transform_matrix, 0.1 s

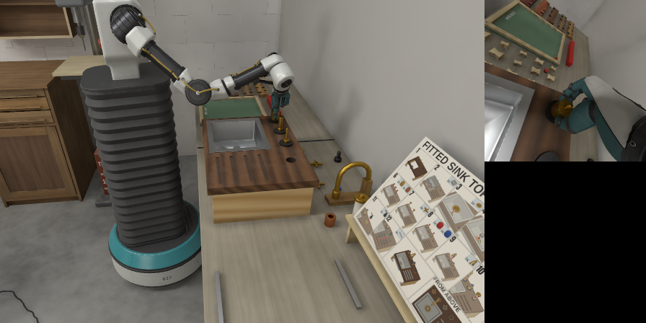R 547 -307 186, -1 1 -100, 40 92 0, 30, tips 14 23 125, 24 69 126, 6 69 126, -10 40 66, -21 39 59. Base. Camera 4 -1527 786, 26 80 -54, 95 -31 1
matrix: -0.918 0.397 -0.008 0.547 0.397 0.918 0.005 -0.307 0.010 0.002 -1.000 0.186; gripper: 0.030; thumb: 0.014 0.023 0.125; index: 0.024 0.069 0.126; middle: 0.006 0.069 0.126; ring: -0.010 0.040 0.066; little: -0.021 0.039 0.059
base: 0.000 0.000 0.000

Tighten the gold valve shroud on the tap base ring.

matrix: -0.761 0.648 -0.011 0.547 0.648 0.761 -0.003 -0.307 0.006 -0.010 -1.000 0.185; gripper: 0.015; thumb: 0.016 0.034 0.122; index: 0.023 0.063 0.124; middle: 0.006 0.065 0.124; ring: -0.010 0.040 0.065
